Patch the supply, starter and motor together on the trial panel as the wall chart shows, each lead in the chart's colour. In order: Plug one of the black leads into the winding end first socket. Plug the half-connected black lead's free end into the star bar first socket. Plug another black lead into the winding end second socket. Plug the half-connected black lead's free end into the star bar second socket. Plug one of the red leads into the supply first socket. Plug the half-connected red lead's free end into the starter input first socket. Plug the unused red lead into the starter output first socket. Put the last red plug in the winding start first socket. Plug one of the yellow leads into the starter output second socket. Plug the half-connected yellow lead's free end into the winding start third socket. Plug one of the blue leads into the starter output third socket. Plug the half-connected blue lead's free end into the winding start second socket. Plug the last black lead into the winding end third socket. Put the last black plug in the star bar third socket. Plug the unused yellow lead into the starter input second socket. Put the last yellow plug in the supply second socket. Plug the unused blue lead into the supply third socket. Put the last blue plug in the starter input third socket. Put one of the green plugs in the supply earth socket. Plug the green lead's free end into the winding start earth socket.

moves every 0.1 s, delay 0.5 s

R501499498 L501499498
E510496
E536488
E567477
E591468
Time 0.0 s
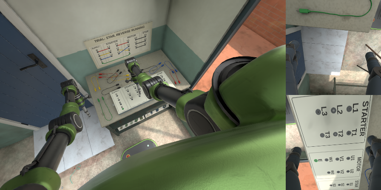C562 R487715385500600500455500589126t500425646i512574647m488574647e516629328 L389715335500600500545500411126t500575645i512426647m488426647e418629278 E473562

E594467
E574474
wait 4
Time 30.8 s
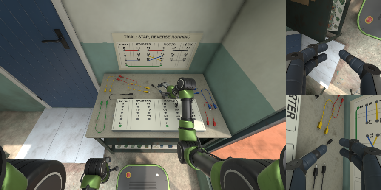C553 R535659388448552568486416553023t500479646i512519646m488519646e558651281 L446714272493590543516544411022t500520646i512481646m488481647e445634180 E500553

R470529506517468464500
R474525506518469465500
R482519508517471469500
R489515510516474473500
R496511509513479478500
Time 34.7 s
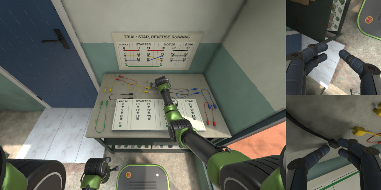C553 R526688421458573554409470470014t500485645i512516646m488516646e548639300 L446714272493590543516544411022t500520646i512481646m488481647e445634180 E500553

Rm500495500
Ri500499500m500495500
Rt500503499i500495498m500497498
Rt500516493i500485494m500487494
Rt500527484i500477489m500479488
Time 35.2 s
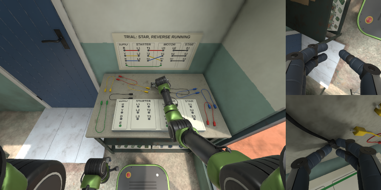C553 R526688421458573554409470470006t500489645i512513647m488511646e548639301 L446714272493590543516544411022t500520646i512481646m488481647e445634180 E500553

Rt500529481i500475487m500477487
Rt500526483i500473486
R500501498t500523486i500471485m500486492
R500502498t500522487
hold
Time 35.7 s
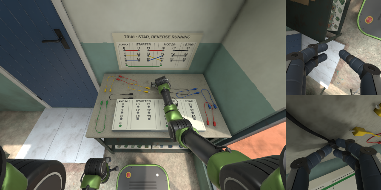C553 R526688421458573554410470470000t500492643i512513646m488501643e548639301 L446714272493590543516544411022t500520646i512481646m488481647e445634180 E500553

hold
hold
hold
R501498497499504505500
R502494496498509510500
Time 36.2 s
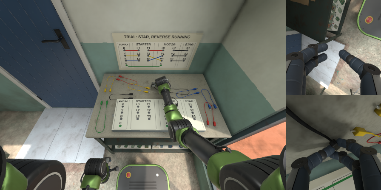C553 R526689421458573554410470470000t500494642i512514646m488497642e548639301 L446714272493590543516544411022t500520646i512481646m488481647e445634180 E500553

R504488494496515517500
R507481492495520523500t500517491i500474487m500491495
R511479488492525529500t500512495i500478490m500495497
R515477485491528532500t500506499i500483493m500499500
R518477482489530534500t500508497i500482492m500498499
R522477479488530535500t500512494i500480491m500495497
R526478476487530535500t500517491i500478489m500492495
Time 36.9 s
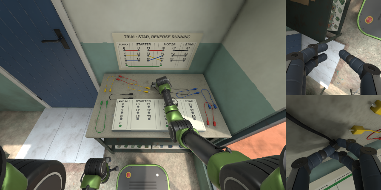C553 R527687420455570556411459480000t500494642i512514647m488497642e549640299 L446714272493590543516544411022t500520646i512481646m488481647e445633180 E500553

R531478473486530535500t500520489i500476488m500490494
R536477471485530535500t500522488i500473486m500488493
R540475469485530535500t500524486i500471484m500486492
R546473469485531535500m500487492
R550471468485531534500i500470484m500487492
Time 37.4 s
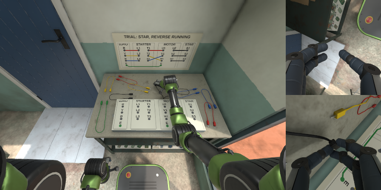C553 R533678414452557566436425517000t500492643i512513646m488498642e554644294 L446714272493590543516544411022t500520646i512481646m488481647e445633180 E500553

R554469468486531534500
R557469467486532534500
R558471464486532534500
R558475461486532534500
R554483456485531533500
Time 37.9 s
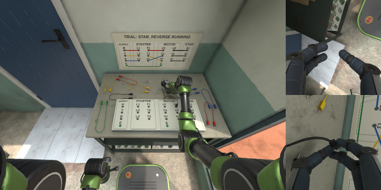C553 R545670405456550575483414547000t500493643i512513646m488496641e560648288 L446714272493590543516544411022t500520646i512481646m488481647e445634180 E500553

R549492452484531533500
R541502449483530533500
R534510448483530534500
R526516450482529534500
R521520453482529535500
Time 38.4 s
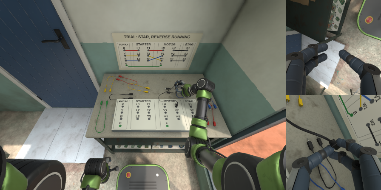C553 R567659392468547582542430557000t500493643i512513646m488496641e568651280 L446714272493590543516544411022t500520646i512481646m488481647e445634180 E500553

R516521458482528535500t500521488i500471484m500489493
R512521464482528535500t500516492i500475487m500493496
R509518472484526533500t500510496i500479490m500497499
R507515479486523529500t500506498i500482492m500500501
R506512486489518523500m500499500
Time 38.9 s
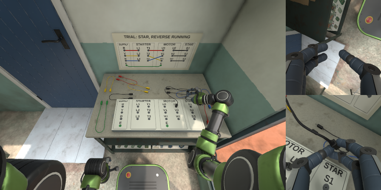C553 R583660374479554582586470541000t500493643i512513646m488496641e570655266 L446714272493590543516544411022t500520646i512481646m488481647e445634180 E500553

R504509491492514518500t500508497
R503506495
R501503498498505506500
Rt500510496
hold
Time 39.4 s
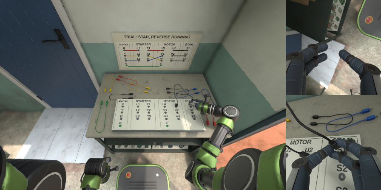C553 R589667361481564575598519509000t500492644i512513646m488497643e565657255 L446714272493590543516544411022t500520646i512481646m488481647e445634180 E500553

hold
hold
hold
hold
R499500500
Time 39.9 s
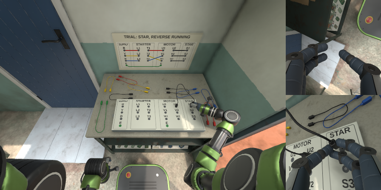C553 R590670359480566573594534495000t500491644i512513646m488498643e564658253 L446714272493590543516544411022t500520646i512481646m488481647e445634180 E500553

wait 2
R501505500498500496500
R502509499497499493500
R502511499498499493500
R501510499499499495500
R501508499
R500508500
R500508500
R500508500
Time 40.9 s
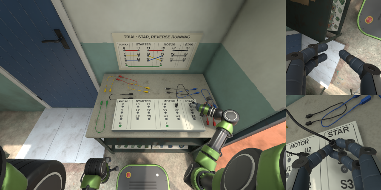C553 R590672359482568572595531494000t500491644i512513646m488498643e563658253 L446714272493590543516544411022t500520646i512481646m488481647e445634180 E500553

R500509500t500512495i500481491m500496497
R500511501t500515493i500479490m500494496
R500512502t500518491i500477488m500492495
R499512502t500521489i500474487m500490494
R499513502t500523487i500472485m500488493
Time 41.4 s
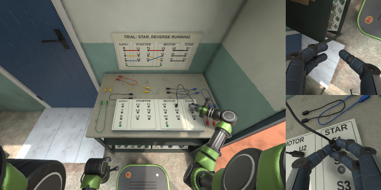C553 R591675359484568571596528495000t500491644i512513646m488498643e563658252 L446714272493590543516544412022t500520646i512481646m488481647e445634180 E500553

R499514502t500526484i500470483m500486491
R500513502t500525485m500487492
R500513501
Rt500527482i500473487
hold
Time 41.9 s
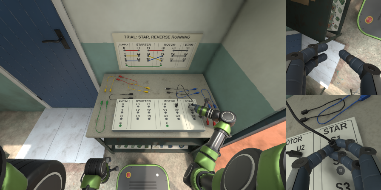C552 R591677360484568572596527495000t500492644i512512646m488496642e563658253 L446714272493590543516544412022t500520646i512481646m488481647e445634181 E500553

hold
hold
R500507500t500514493i500486495m500494497 Lt500501500i500499500m500499500
R500503499t500500501i500499500m500500501
R500503498t500499500i500501500m500502500
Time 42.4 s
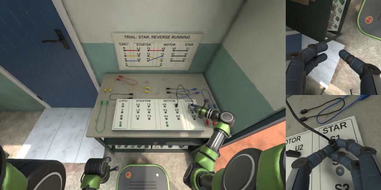C552 R591678360485567572596527495000t500493643i512512646m488494641e563658253 L446714272493590543516544412022t500520646i512481646m488481647e445634181 E500553

R500502499t500498500i500502500m500503500 Lt500501500
Rt500497499i500503499m500504499
Rt500494500i500507500m500513502
R500497499t500493501i500508500m500518504
R500496499t500494502i500504501m500519505
R500494499t500496502i500499501m500520506
R500492498t500497501m500519505
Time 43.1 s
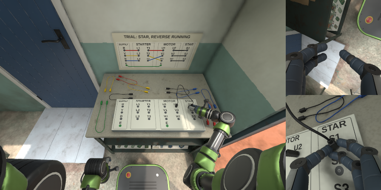C553 R590679359484568571596527495000t500489643i512515646m488496641e563658252 L446714272493590543516544411024t500521646i512480646m488480647e444634180 E500553

R501488494t500498501i500498500m500517505
R502485491499500500500m500514503
R503483488494501499500m500509502
R503483487487501496500m500497499
R501478489479502492500m500492499
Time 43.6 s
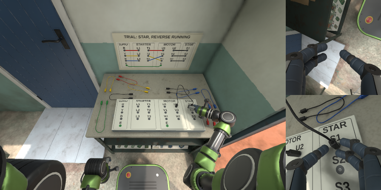C553 R591677359484568571596527495018t500482645i512521647m488513644e563658252 L446714272493590543516544412024t500521646i512480646m488480647e445634180 E500553

R497471493475504486500
R481459501475507480500
R462452505478508475500m500497499
R442460497483506474500
R430477482487503476500
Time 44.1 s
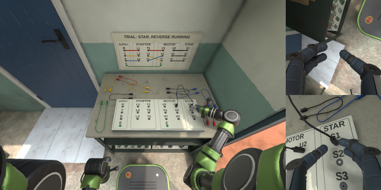C553 R592672355486574566596525492025t500480646i512519647m488526648e563658252 L446714272493590543516544412024t500521646i512480646m488480647e445634180 E500553

R430500463490498480500
R437517448491494483500 L499499501500502500500
R450529436491490485500 L499493509500509503500
R462536429491488486500 L497485519500519507500
R474539424490486486500 L494478533502530512500
